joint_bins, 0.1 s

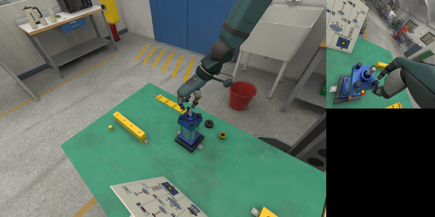R joints -52 66 88 -11 0, 437 502 190, 0 0 -100, 62 78 0, 13, tips 15 28 124, 16 66 126, 6 44 74. Torso joints 937. Base. Camera 184 859 645, 52 -46 -72, -74 -67 -11

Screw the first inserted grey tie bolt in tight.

128 129 127 128 128 34 128 128 128 128 128 128 128 128 128 128 128 128 128
